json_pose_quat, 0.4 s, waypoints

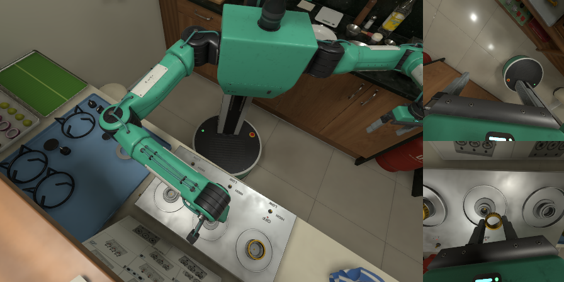R 639 -158 139, 0 -1 -100, -29 -96 1, 38. L 313 505 244, 0 0 -100, 0 -100 0, 110. Base. Camera 726 -186 833, -46 4 -89, -6 100 7
{"right": {"position": [0.639, -0.158, 0.139], "rotation": [0.006, 0.990, -0.144, -0.002], "gripper": 0.038}, "left": {"position": [0.313, 0.505, 0.244], "rotation": [0.000, -1.000, 0.000, 0.001], "gripper": 0.110}, "base": [0.000, 0.000, 0.000]}

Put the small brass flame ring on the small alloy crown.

{"right": {"position": [0.659, -0.139, 0.139], "rotation": [0.004, 0.990, -0.141, 0.002], "gripper": 0.029}, "left": {"position": [0.312, 0.505, 0.245]}}
